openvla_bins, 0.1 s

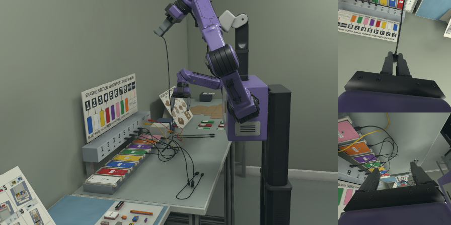R 63 -25 1958, -13 94 -33, 96 3 -29, 84. L -36 -327 1371, -67 64 38, -29 25 -92, 15. Base. Camera 691, -5 -97 -24

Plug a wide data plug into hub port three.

128 128 128 128 128 128 227 128 120 127 129 126 135 0 128 128 128
